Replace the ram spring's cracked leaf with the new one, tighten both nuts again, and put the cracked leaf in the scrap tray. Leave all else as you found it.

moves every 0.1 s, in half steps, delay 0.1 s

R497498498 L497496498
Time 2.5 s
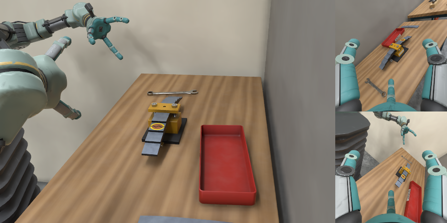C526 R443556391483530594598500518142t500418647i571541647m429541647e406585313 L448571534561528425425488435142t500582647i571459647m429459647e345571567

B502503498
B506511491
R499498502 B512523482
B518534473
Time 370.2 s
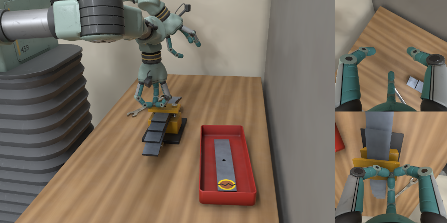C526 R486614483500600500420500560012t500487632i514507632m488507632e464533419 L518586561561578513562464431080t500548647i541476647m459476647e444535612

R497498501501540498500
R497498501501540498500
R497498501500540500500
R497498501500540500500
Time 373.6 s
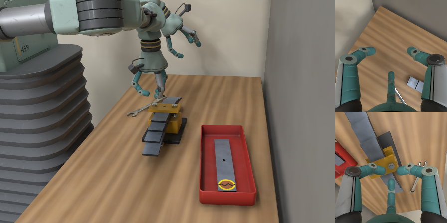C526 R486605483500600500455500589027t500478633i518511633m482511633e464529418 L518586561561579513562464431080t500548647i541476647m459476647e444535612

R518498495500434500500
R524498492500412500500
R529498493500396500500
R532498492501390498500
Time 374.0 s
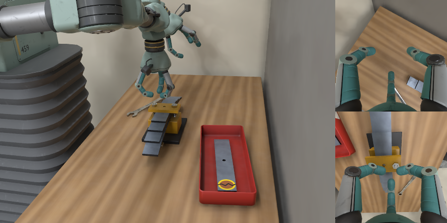C526 R489605482500600500423500564027t500478633i518511633m482511633e464528419 L518586561561579513562464431080t500548647i541476647m459476647e444535612

R533496490500388500500
R531496489500386500500
R532496492500386500500
R530500491501386498500
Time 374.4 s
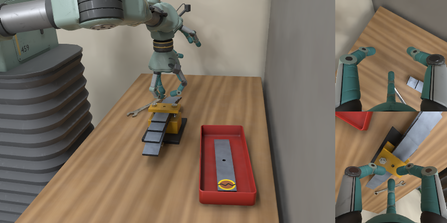C526 R496605481500600500400500500027t500478633i518511633m482511633e464526421 L518586561561579513562464431080t500548647i541476647m459476647e444535612

R529504493501392498500
R527514491500404500500
R516532494500436500500
R505546496500468500500
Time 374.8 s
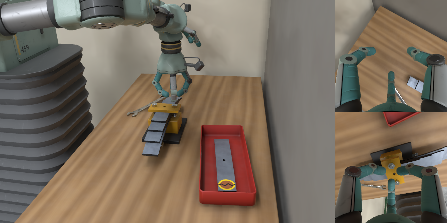C526 R501607480499600500419500441027t500478633i518511633m482511633e464526423 L518586561561578513562464431080t500548647i541476647m459476647e444535612

R498542499
R497526498
R497510498
hold
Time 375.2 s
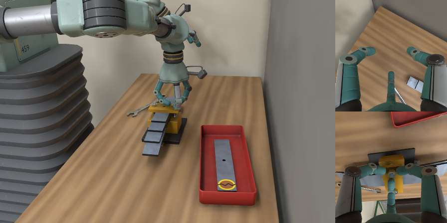C526 R502614480499600500424500434027t500478633i518511633m482511633e465531424 L518587561560579513562464431080t500548647i541476647m459476647e444535612

hold
hold
Rt500504500i496498500m504497500
Rt500508500i493496500m507496500
Rt500504498i495497497m505497497
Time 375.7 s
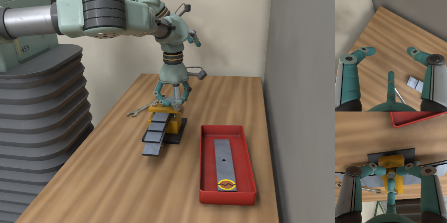C526 R502614480499600500424500435023t500480633i517510633m483510633e465531424 L518586561561579513562464431080t500548647i541476647m459476647e444535612

Rt500502500i498498500m503498500
Rt500503500i501500500m500499500
Rt500503501m500500501
Rt500504500
Rt500502498i494497497m506497496
Rt500507494i487493491m513492490
Rt500512490i482489485m518489484
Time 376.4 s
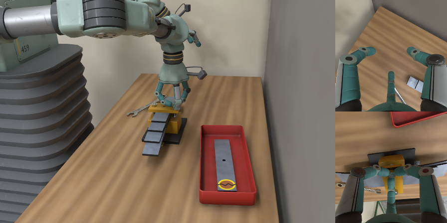C526 R502614480499600500424500435013t500487632i514508632m487508632e465531424 L518587561560579513562464431080t500548647i541476647m459476647e444535612

Ri483490486m517490486
R498496499t500511492i484491487
Rm516491487
hold
Rt500510493i484491488m516491488
hold
R498496499500506500500i485491488m515491488
R498496499500532500500
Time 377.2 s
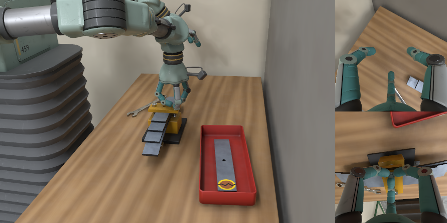C526 R502614480499600500424500435012t500487631i513507632m488507632e465531424 L518586561561578513562464431080t500548647i541476647m459476647e444535612

R498496499500560500500
R498496499501582498500t500509493i486492489m515491489
R498496499501590498500
R497496498500592500500
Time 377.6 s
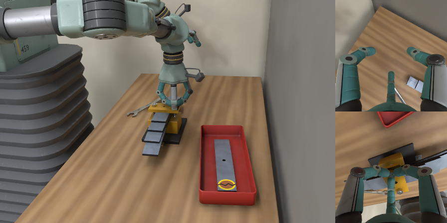C526 R502614480499600500409500459012t500487631i513507632m488507632e465532424 L518586561561579513562464431080t500548647i541476647m459476647e444535612

R498496499500592500500
R497496501500592500500
R497496501500588500500m513492489
R496496499500574500500
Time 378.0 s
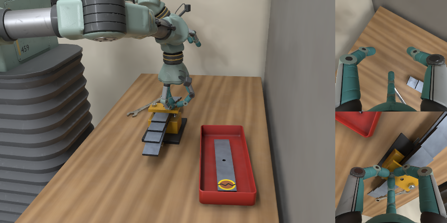C526 R502614480500600501401500513012t500487632i513507632m488507632e465533423 L518586561560579513562464431080t500548647i541476647m459476647e444535612

R497496498500558500500
R497498498500544500500i484494488m512490489
R496498499500538500500i483494488
R496498499501530498500
